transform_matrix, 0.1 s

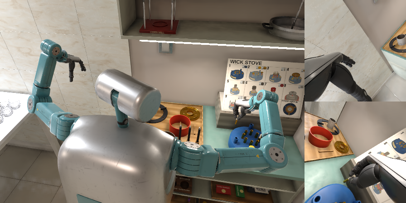R 545 -429 181, 0 0 -100, 80 60 0, 0, tips 15 40 124, 24 54 125, 7 55 126. L 432 449 357, 0 0 -100, -100 0 0, 96, tips 15 12 123, 21 -106 124, 4 -106 125. Base. Camera -368 -271 940, 74 26 -62, 32 -95 -2
right matrix: -0.602 0.799 0.000 0.545 0.799 0.602 0.005 -0.429 0.004 0.003 -1.000 0.181; gripper: 0.000; thumb: 0.015 0.040 0.124; index: 0.024 0.054 0.125; middle: 0.007 0.055 0.126
left matrix: 0.000 -1.000 0.000 0.432 -1.000 0.000 -0.001 0.449 0.001 0.000 -1.000 0.357; gripper: 0.096; thumb: 0.015 0.012 0.123; index: 0.021 -0.106 0.124; middle: 0.004 -0.106 0.125
base: 0.000 0.000 0.000

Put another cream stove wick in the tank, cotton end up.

right matrix: -0.601 0.799 0.001 0.544 0.799 0.601 -0.001 -0.475 -0.001 0.001 -1.000 0.180; gripper: 0.001; thumb: 0.015 0.042 0.123; index: 0.024 0.053 0.125; middle: 0.007 0.054 0.125
left matrix: 0.000 -1.000 0.000 0.432 -1.000 0.000 0.000 0.449 0.000 0.000 -1.000 0.357
